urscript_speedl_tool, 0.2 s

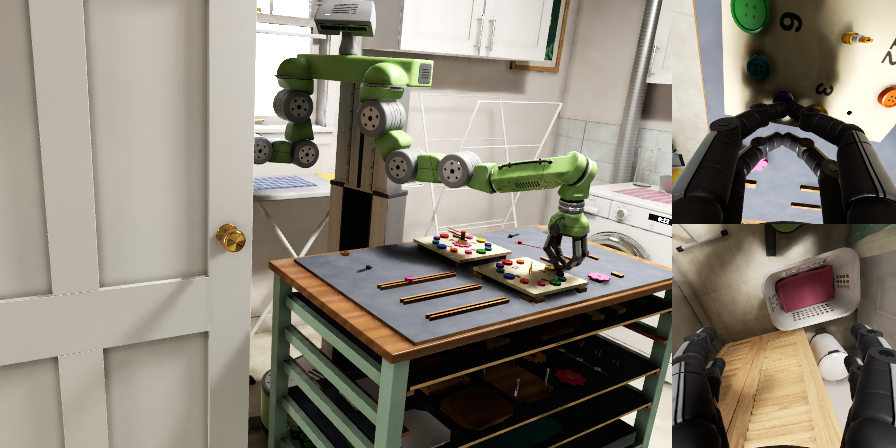R -515 443 1808, 0 100 0, 29 0 -96, 126, tips 18 -74 147, 18 74 147, -18 74 147, -18 -74 147. L 618 465 1373, 9 99 8, -67 0 74, 0, tips 18 9 145, 18 -3 143, -18 -7 146, -18 5 146. Base. Camera 522, 2 27 96, 100 -6 0

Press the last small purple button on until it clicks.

speedl(in_tool([0.007, 0.015, -0.005, 0.01, -0.01, 0.00]), a=5) # right
rq_move(0) # right
set_thumb([0.000, 0.000, 0.000]) # right
set_index([0.000, 0.000, 0.000]) # right
set_middle([0.000, 0.000, 0.000]) # right
set_ring([0.000, 0.000, 0.000]) # right
speedl(in_tool([0.011, 0.004, -0.174, 0.00, -0.03, 0.09]), a=5) # left
rq_move(180) # left
set_thumb([-0.003, 0.091, 0.006]) # left
set_index([0.000, -0.108, 0.012]) # left
set_middle([0.000, -0.113, 0.013]) # left
set_ring([0.000, 0.117, 0.013]) # left
set_base([0.000, 0.000, 0.00])
